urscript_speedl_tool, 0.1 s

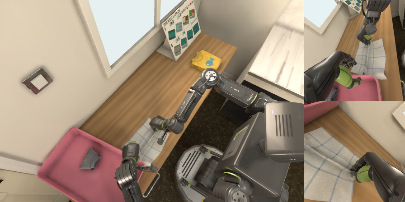R 17 958 343, 0 100 0, -80 0 60, 0, tips 14 39 125, 20 51 126, 4 51 126, -13 47 121, -28 49 109. L -82 850 172, 1 100 1, 2 1 -100, 44, tips 15 -17 124, 21 -76 125, 4 -76 125, -13 -77 122, -27 -78 109. Base. Camera 980, -1 87 49, 100 1 0

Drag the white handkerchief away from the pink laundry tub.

speedl(in_tool([0.000, 0.000, 0.000, 0.00, 0.00, 0.00]), a=5) # right
rq_move(255) # right
set_thumb([0.000, 0.000, 0.000]) # right
set_index([0.000, 0.000, 0.000]) # right
set_middle([0.000, 0.000, 0.000]) # right
set_ring([0.000, 0.000, 0.000]) # right
set_little([0.000, 0.000, 0.000]) # right
speedl(in_tool([-0.006, 0.041, -0.003, -0.01, 0.02, 0.95]), a=5) # left
rq_move(139) # left
set_thumb([0.000, 0.000, 0.000]) # left
set_index([0.000, 0.000, 0.000]) # left
set_middle([0.000, 0.000, 0.000]) # left
set_ring([0.000, 0.000, 0.000]) # left
set_little([0.000, 0.000, 0.000]) # left
set_base([0.000, 0.000, 0.00])
